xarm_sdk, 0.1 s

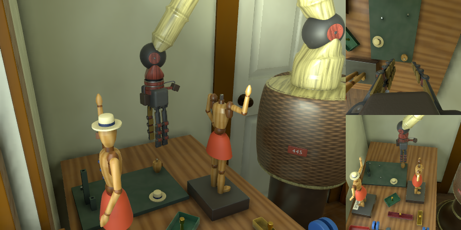R 419 -425 156, 0 0 -100, -38 -92 0, 52. Base. Camera 1137 104 577, -79 -50 -36, -54 84 -1
arm.set_servo_cartesian([419.4, -424.9, 155.6, -179.9, 0.1, -22.5])
arm.set_gripper_position(334)
base.move(0.0, 0.0, 0.0)

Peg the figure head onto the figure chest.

arm.set_servo_cartesian([416.8, -429.5, 118.6, -180.2, -0.3, -28.5])
base.move(0.2, 0.0, 0.0)
